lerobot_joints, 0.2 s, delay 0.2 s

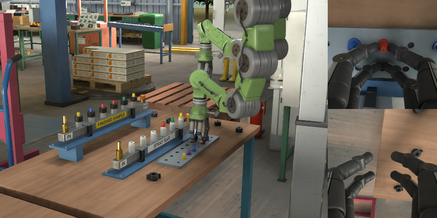R joints 40 -4 74 39 125 141 -5, 433 -496 204, 0 0 -100, 0 100 0, 28, tips 18 -22 147, 18 21 147, -18 21 147, -18 -21 147. L joints -45 -6 18 90 135 127 83, 334 -59 30, 0 0 -100, 12 99 0, 11, tips 18 15 147, 18 -12 147, -18 -7 147, -18 7 147. Torso joints 792. Base. Camera -148 1669 633, 34 -91 -26, -94 -35 0
{"right_j1.pos": 40.2, "right_j2.pos": -3.7, "right_j3.pos": 74.0, "right_j4.pos": 39.5, "right_j5.pos": 125.1, "right_j6.pos": 141.3, "right_j7.pos": -5.1, "right_grip.pos": 22, "right_thumb_x.pos": 18.4, "right_thumb_y.pos": -22.0, "right_thumb_z.pos": 146.8, "right_index_x.pos": 18.4, "right_index_y.pos": 21.5, "right_index_z.pos": 146.6, "right_middle_x.pos": -18.4, "right_middle_y.pos": 21.5, "right_middle_z.pos": 146.6, "right_ring_x.pos": -18.4, "right_ring_y.pos": -21.5, "right_ring_z.pos": 146.6, "left_j1.pos": -45.3, "left_j2.pos": -6.0, "left_j3.pos": 17.9, "left_j4.pos": 90.0, "left_j5.pos": 134.8, "left_j6.pos": 127.3, "left_j7.pos": 82.8, "left_grip.pos": 9, "left_thumb_x.pos": 18.1, "left_thumb_y.pos": 15.0, "left_thumb_z.pos": 146.5, "left_index_x.pos": 18.4, "left_index_y.pos": -12.1, "left_index_z.pos": 147.1, "left_middle_x.pos": -18.4, "left_middle_y.pos": -7.1, "left_middle_z.pos": 147.3, "left_ring_x.pos": -18.4, "left_ring_y.pos": 6.6, "left_ring_z.pos": 147.4, "t1.pos": 792.2, "forward.pos": 0.0, "left.pos": 0.0, "turn_left.pos": 0.0}

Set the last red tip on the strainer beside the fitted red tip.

{"right_j1.pos": 40.2, "right_j2.pos": -3.7, "right_j3.pos": 74.0, "right_j4.pos": 39.5, "right_j5.pos": 125.1, "right_j6.pos": 141.3, "right_j7.pos": -5.1, "right_grip.pos": 22, "right_thumb_x.pos": 18.4, "right_thumb_y.pos": -22.0, "right_thumb_z.pos": 147.2, "right_index_x.pos": 18.4, "right_index_y.pos": 21.5, "right_index_z.pos": 146.7, "right_middle_x.pos": -18.4, "right_middle_y.pos": 21.5, "right_middle_z.pos": 146.7, "right_ring_x.pos": -18.4, "right_ring_y.pos": -21.5, "right_ring_z.pos": 146.7, "left_j1.pos": -45.3, "left_j2.pos": -6.0, "left_j3.pos": 17.9, "left_j4.pos": 90.0, "left_j5.pos": 134.8, "left_j6.pos": 127.3, "left_j7.pos": 82.8, "left_grip.pos": 0, "left_thumb_x.pos": 18.1, "left_thumb_y.pos": 1.4, "left_thumb_z.pos": 141.4, "left_index_x.pos": 18.4, "left_index_y.pos": 7.4, "left_index_z.pos": 137.9, "left_middle_x.pos": -18.4, "left_middle_y.pos": 8.2, "left_middle_z.pos": 138.0, "left_ring_x.pos": -18.4, "left_ring_y.pos": -8.7, "left_ring_z.pos": 138.1, "t1.pos": 792.2, "forward.pos": 0.1, "left.pos": 0.0, "turn_left.pos": 0.0}
